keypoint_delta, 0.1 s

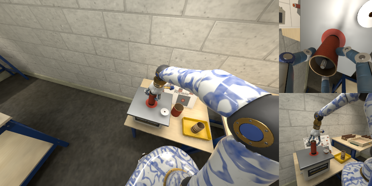R 97 513 405, -5 96 27, -55 19 -81, 50, tips 0 -32 146, 29 17 146, -29 16 146. Base. Camera 809, 0 78 63, 100 0 0

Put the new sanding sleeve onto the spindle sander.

R501517500492503488508498512t500513496i484488494m516491494 B500500500
